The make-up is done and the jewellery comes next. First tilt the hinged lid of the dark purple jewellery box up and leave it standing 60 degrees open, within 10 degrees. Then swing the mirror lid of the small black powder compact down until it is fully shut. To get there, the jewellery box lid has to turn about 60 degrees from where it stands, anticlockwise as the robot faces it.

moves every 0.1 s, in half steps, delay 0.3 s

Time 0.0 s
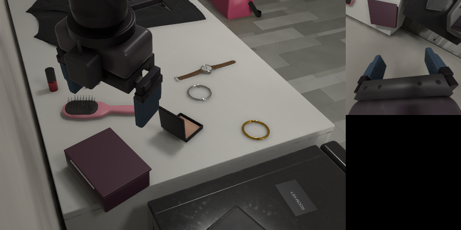C542 R481579344501599516585508448094e548516307

hold
R502504501497508501500
R503508504491518504500
R503514506485532506500
R506520510480544507500
R507522513476556507500
R508526515473562508500
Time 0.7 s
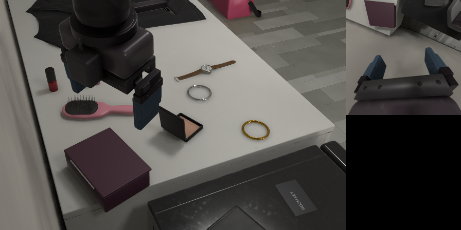C542 R481580344500599510577506437094e547516307

R508528515471564507500
R509528516470566504500
R509528516471568503500
R511528517470568502500
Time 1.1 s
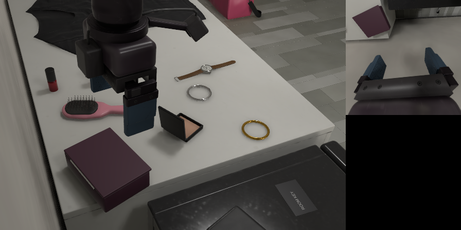C542 R483586347495599491542494409094e545517311

R510528519470568502500
R509530521469566499500
R510530524467566498500
R510530524468568496500
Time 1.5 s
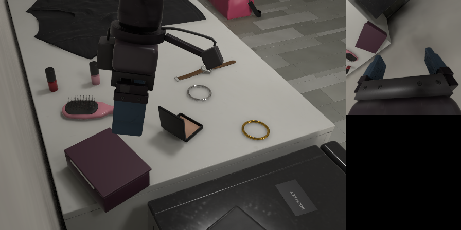C542 R485592351484595473492472404094e543518315

R512530525466568495500
R512532525466568495460
R512532525464568494460
R513534527463568493460
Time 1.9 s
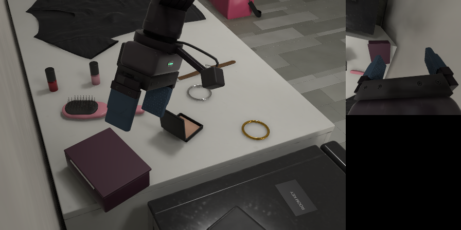C542 R487598356472589463451454426094e541520320

R513534530463568493460e486516526
R512536532463568493460
R512536532463566493466
R514538533461566492500
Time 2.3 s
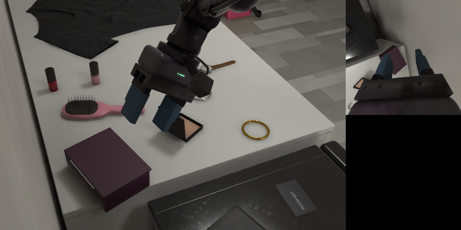C542 R490606363452578459420442482034e538523327

R513540534461566492500
R515542535460568494500
R516544538458568493500
R517546541457566495500
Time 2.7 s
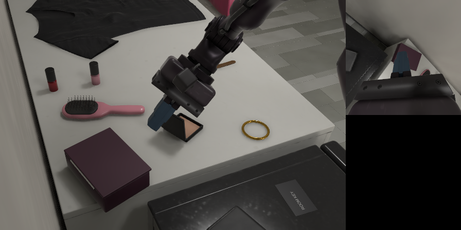C542 R492615370437570466423450540000e536528335

R517548541459566496500
R516552543459566496500
R515556544458564498500
R512560545457564499500e490542540
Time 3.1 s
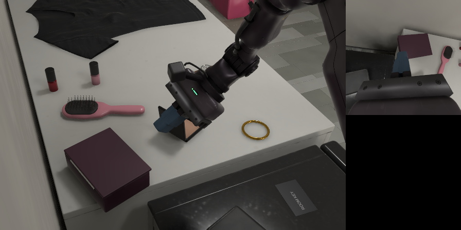C542 R496625379425563480455474585000e536534343

R508560541460560499500e487544536
R503560536464552499500
R495554527475534500500
R487542516
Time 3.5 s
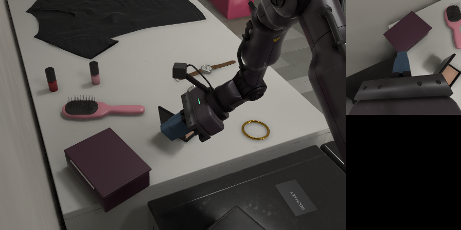C542 R498638388421561497500505600000e534543352

R489526508498500499500
hold
R498502499
hold
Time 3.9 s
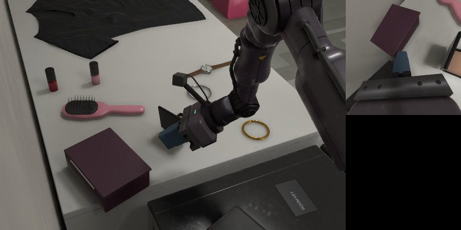C542 R497647392421561502515517597000e532550357

hold
R495512497
R486532497
R477546497
R468554496
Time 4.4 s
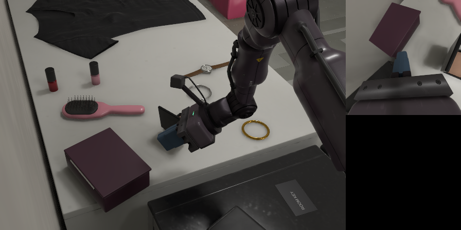C542 R496648392421561501514517598000e532551358

R463548496
R465536497
R474522497
R485510499
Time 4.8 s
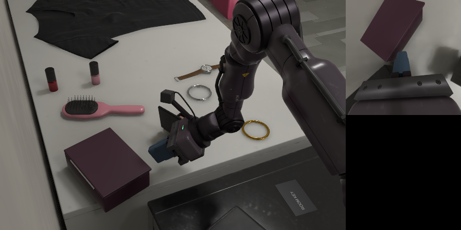C542 R490659391421561501514517598000e528560361

R491500500
R498492499
R500484500e496488491
R500476500
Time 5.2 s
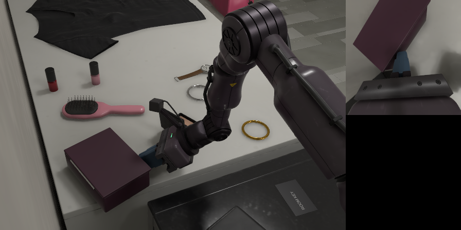C542 R485662391421561501514517598000e526563361

R496466498
R495460497
R492452493
R488446489
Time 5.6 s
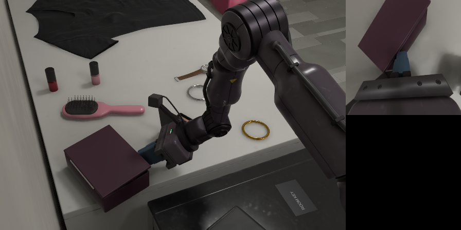C542 R485657391421561501514516598000e526558359

R481444485
R475446479
R473452479
R473462479
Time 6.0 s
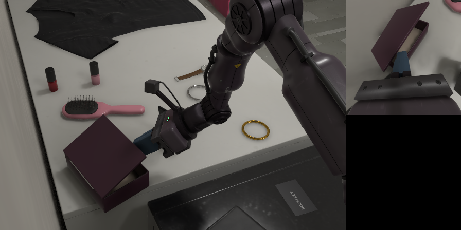C542 R483646388421561501514516598000e527549353

R475468479
R476476480
R481482485
R485488490
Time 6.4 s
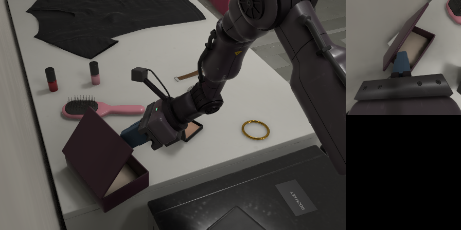C542 R477637384421561501514516598000e527542347

R490494493
R497498496
hold
hold
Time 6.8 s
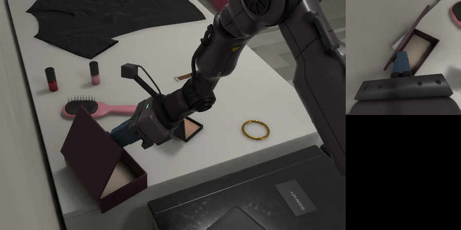C542 R473634381421561501514517598000e527540344

hold
R502500501500498500500
R507500504503490495500
R514500508507484490500e495500497
R520500513510476485500e493502496
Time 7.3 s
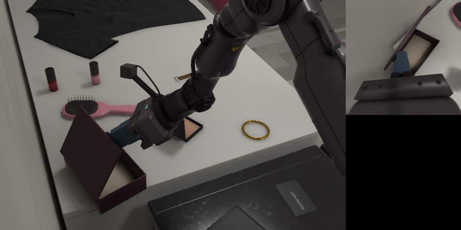C542 R474634381421561501514517598000e527540345

R524502520513468480540
R530504525518464476540
R532506529520462472540
R530508532521462470540
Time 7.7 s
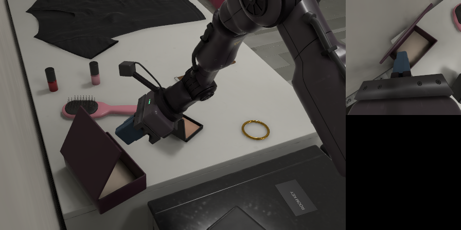C542 R477634383427568494501510600000e526540344

R529508534519464469540
R530508537519468469533
R532510538521470470500
R529510539521470470500
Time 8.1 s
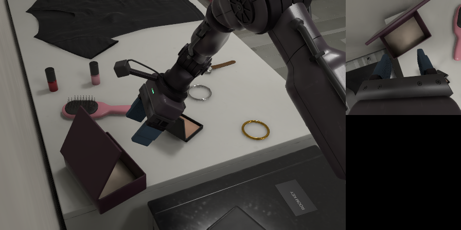C542 R484635391449585486470497595081e523543344

R528512540522470468500
R527512542522472468500
R529510543520474468500
R529512543520476468500
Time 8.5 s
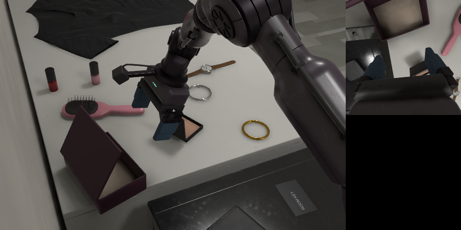C542 R491638399473596491447493585094e518547344

R528512545519476469500
R525512543518478471500
R521512536518482476500
R517514532512490482500
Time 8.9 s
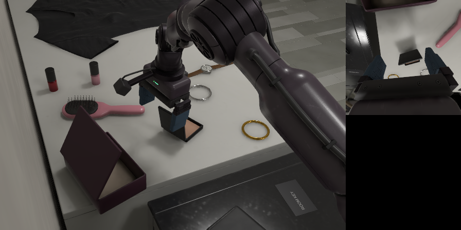C542 R497640409497600503431496572094e513553344

R515516526508496489500
R510510515505498496500
hold
R500500500
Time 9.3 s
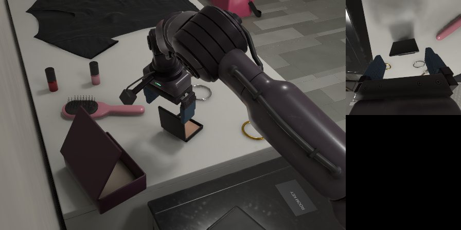C542 R501643416511599513424500565094e509559345

hold
R500504500
R500518500
R500534500e491524504
R501538498
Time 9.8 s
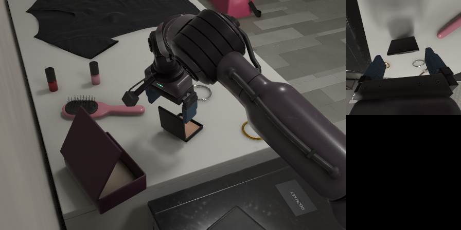C542 R502644417511598514424500565094e509560346

R500532500500500500479
R500520500
R500510500497500501500
R503504504491500509500
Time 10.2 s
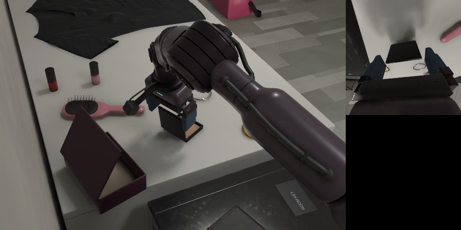C542 R502651417511598514424500565089e508564347

R508504507482500516500
R510504510476500519495
R510504510474500522500
R510506510471500523500
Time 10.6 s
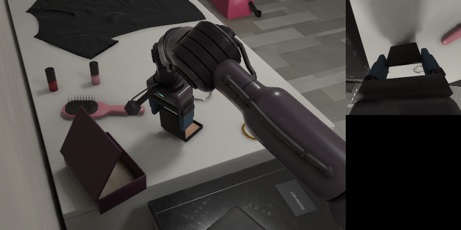C542 R503652418506600507424500565078e511565351

R510506510472500521500
R512508511474500522500
R512508511474500522500
R512510511472500521500
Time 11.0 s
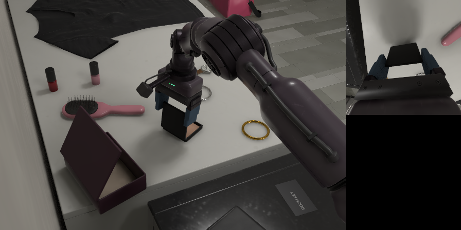C542 R505652420489599487424500565077e522569361

R510510510474500522500
R510510510475500521500
R509510509479500518517
R506508506487500511500
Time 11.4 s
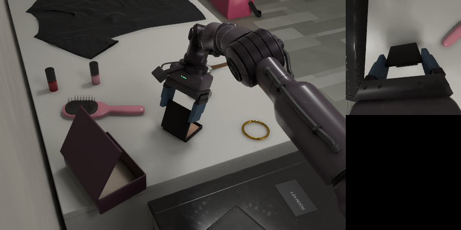C542 R507653423472591468424500565078e533581370

hold
hold
R500498500
R501484503507500492500
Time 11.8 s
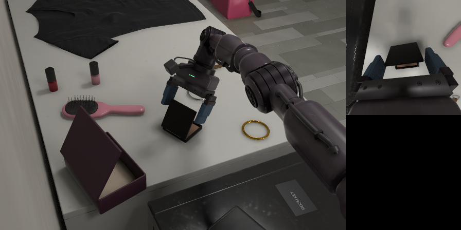C542 R508654424465584459424500565094e541595373

R501468503518500484500
R491468491526500478500
R481480476530500473500
R477490471531500472460
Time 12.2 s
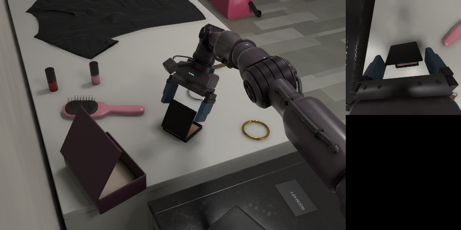C542 R508651425469588464424500565094e537585372

R485496478530500473460
R492500486525500479460
R497500494513500489476
hold
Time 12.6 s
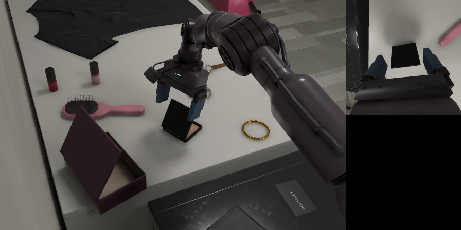C542 R504648420488598486424500565065e523566360

hold
R500500500500500500500
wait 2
R507508508
R513516518
R521524525
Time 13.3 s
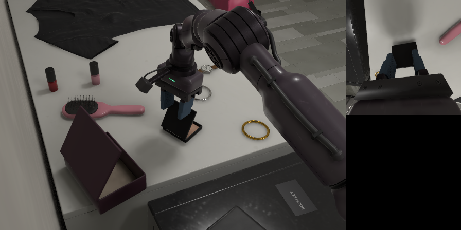C542 R504648419493599492424500565041e520564358

R523528529
R524536527
R521542525
R515544519
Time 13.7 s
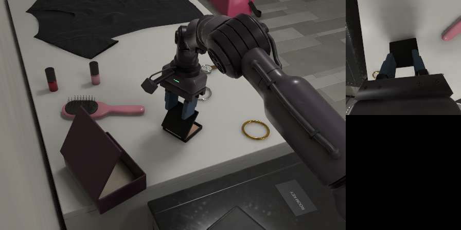C542 R508652424493599492424500565041e523570362

R509542512
R507536504
R504530500
R504524497
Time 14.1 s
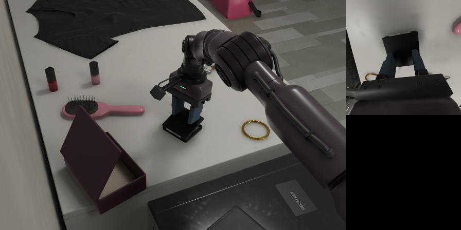C542 R511662428493599492424500565041e526579366

R503524495
hold
hold
R502500496
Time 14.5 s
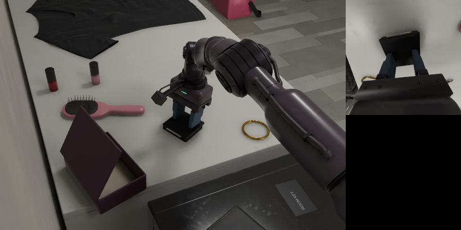C542 R512664429493600493424499565041e526580366

R504474502
R511438506e499462493
R524414502500498500540
R538416493500498500540
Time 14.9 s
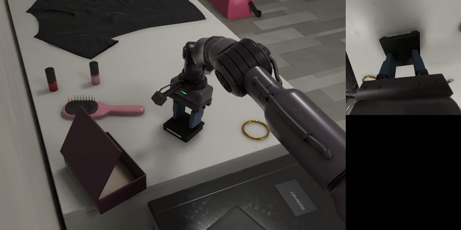C542 R512662429494599492424500565041e526579366

R546428486500500500540
R544446483500500500522
R535462485
R520480493
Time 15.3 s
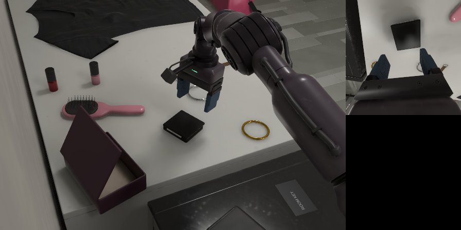C542 R519644428493599493423500564089e527565363

hold
hold
hold
R500500500
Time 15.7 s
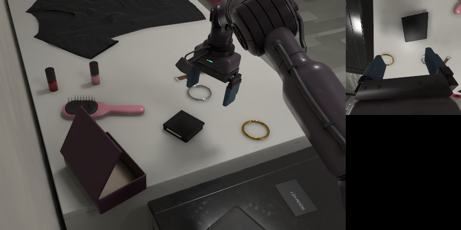C542 R524639426493599492423500564094e529559361

hold
hold
hold
hold
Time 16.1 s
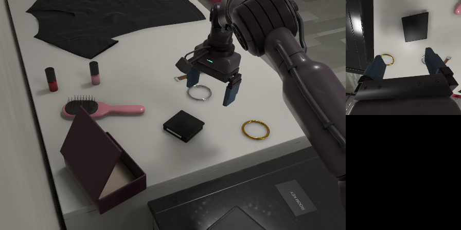C542 R524639426493599492423500564094e529559361

hold
hold
hold
hold
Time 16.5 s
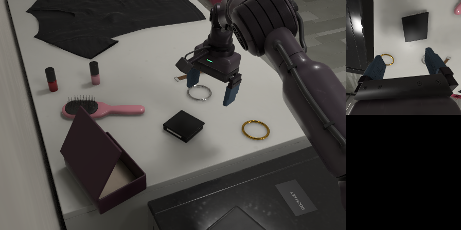C542 R524639426493599492423500564094e529559361

done
